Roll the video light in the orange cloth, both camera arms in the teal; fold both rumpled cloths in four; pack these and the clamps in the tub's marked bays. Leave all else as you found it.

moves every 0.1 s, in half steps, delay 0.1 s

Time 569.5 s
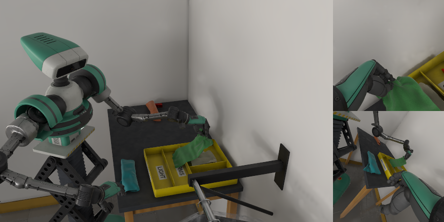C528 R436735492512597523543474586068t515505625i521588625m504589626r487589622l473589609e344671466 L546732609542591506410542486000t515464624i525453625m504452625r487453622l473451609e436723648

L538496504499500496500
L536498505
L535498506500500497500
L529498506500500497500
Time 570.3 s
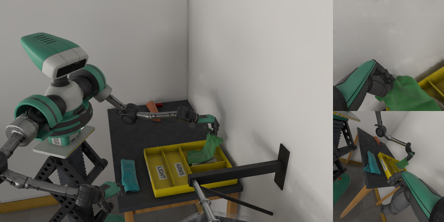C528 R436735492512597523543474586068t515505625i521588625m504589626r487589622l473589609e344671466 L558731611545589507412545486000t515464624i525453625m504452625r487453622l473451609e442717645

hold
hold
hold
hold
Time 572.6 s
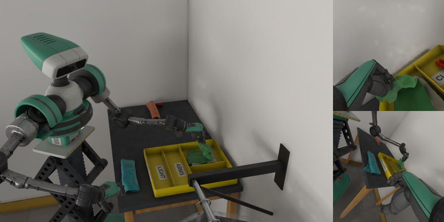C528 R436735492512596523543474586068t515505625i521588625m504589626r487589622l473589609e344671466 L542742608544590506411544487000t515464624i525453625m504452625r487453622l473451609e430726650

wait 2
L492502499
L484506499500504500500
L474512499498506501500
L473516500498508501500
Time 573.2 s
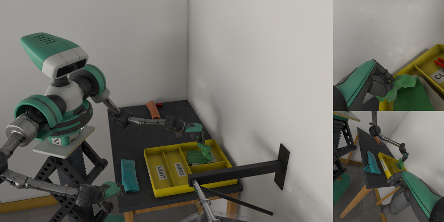C528 R436735492512596523543474586068t515505625i521588625m504589626r487589622l473589609e344671466 L541743607544590506411544488000t515464624i525453625m504452625r487453622l473451609e429727650

L471518502500508500500
L471518502500508500500
L472520499500508500500
L473522500500506500500
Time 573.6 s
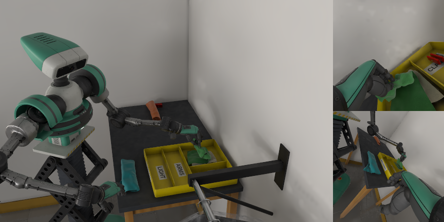C528 R436735492512596523543474586068t515505625i521588625m504589626r487589622l473589609e344671466 L535746607544590503410544493000t515464624i525453625m504452625r487453622l473451609e424729654

L474524502500506500500
L476524501500506500500e481504522
L477526500
L479526498500504500500
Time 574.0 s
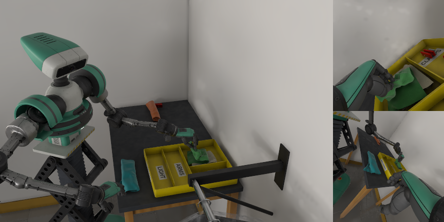C528 R436735492512596523543474586068t515505625i521588625m504589626r487589622l473589609e344671466 L530751607544590501410544497000t515464624i525453625m504452625r487453622l473451609e420731658

L484522499
L488516501
L494508499
hold
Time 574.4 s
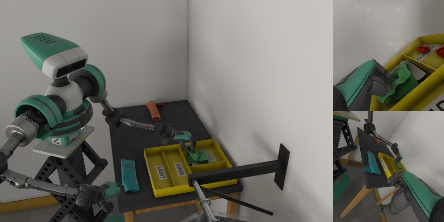C528 R436735492512596523543474586068t515505625i521588625m504589626r487589622l473589609e344671466 L526756607544590501410544498000t515464624i525453625m504452625r487453622l473451609e416731660

L500500500
hold
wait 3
L499504498500502497500
L496510498501502492500
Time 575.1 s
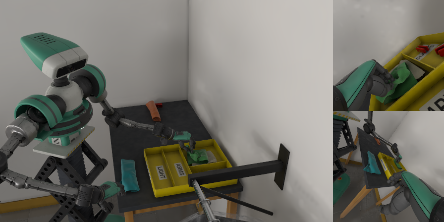C528 R436735492512597523543474586068t515505625i521588625m504589626r487589622l473589609e344671466 L526756607544590500410544498000t515464624i525453625m504452625r487453622l473451609e416732660

L494516499500500490500
L493514498501500492500
L496508498501500494500
hold
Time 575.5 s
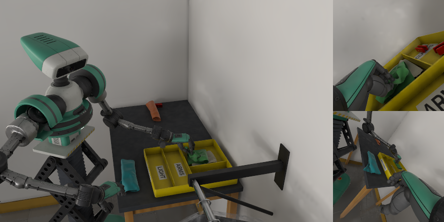C528 R436735492512597523543474586068t515505625i521588625m504589626r487589622l473589609e344671466 L525759607549587501413549499000t515464624i525453625m504452625r487453622l473451609e414732660

hold
hold
Lt502484494i495507496m500503498r500498500l499498501
Lt501496498i497497500m500492500r499489501l498491501
Lt501509500i499483501m500480501r499477502l498481501
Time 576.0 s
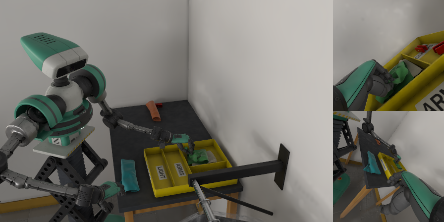C528 R436735492512597523543474586068t515505625i521588625m504589626r487589622l473589609e344671466 L525759607550587501413550499000t514463623i523452625m504452625r487452622l472450610e413733660

Lt501515501i499481501m500479500r500479500l500479500
Lt501516502i499480500m500485500l501487499
Lt500508501i499489500r501495498l501493499
Ll501497499
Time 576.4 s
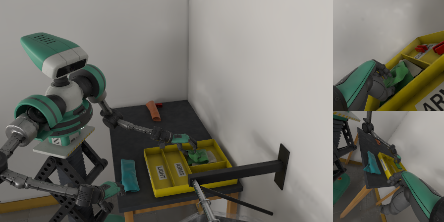C528 R436735492512596523543474586068t515505625i521588625m504589626r487589622l473589609e344671466 L525759607550587501413550499032t515477624i521431625m504430625r487429622l472429609e413733660

Li500499500
hold
Li500501500
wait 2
L498488501t500506500i500494500m500494500r500494500l500494500
L497474500
L499462498499502506500
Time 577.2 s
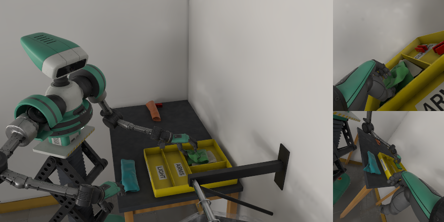C528 R436735492512596523543474586068t515505625i521588625m504589626r487589622l473589609e344671466 L525758607550587501413550499036t515479624i521428625m504427625r487427621l473425609e413733660

L504458495500504513500
L514460489501504524500
L522464483500504533500
L529476476498506534500
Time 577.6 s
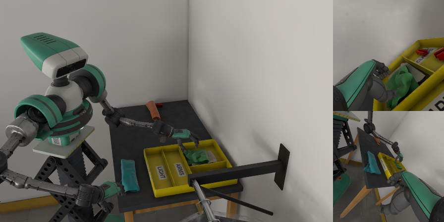C528 R435735492512596523543474586068t515505625i521588625m504589626r487589622l473589609e344671466 L526751606542591500409542501046t515484624i521423625m504423625r487422621l473421609e418731660

L532488473500506533500
L536498471501504532500
L537498470500504530500
L532500473501504524500
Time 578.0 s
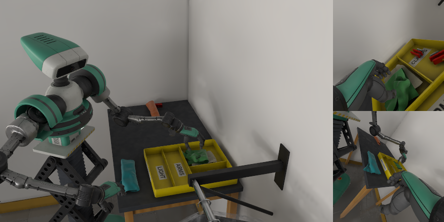C528 R436735492512597523543474586068t515505625i521588625m504589626r487589622l473589609e344671466 L531748601523597499403523504046t515484624i521423625m504423625r487422621l473421609e431725652

L524500479500504517500
L513500490
L505498496
hold
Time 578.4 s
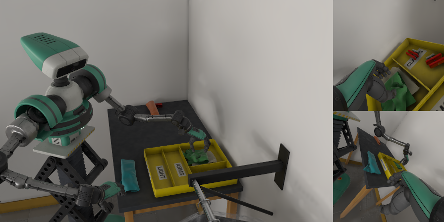C528 R436735492512597523543474586068t515505625i521588625m504589626r487589622l473589609e344671466 L536749596507600500400507507046t515484624i521423625m504423625r487422621l473421609e440720645

hold
hold
L501502504500494507500t500497500i500501500r500503500l500502500
L501504512499490516500t500492500i500504500m500502500
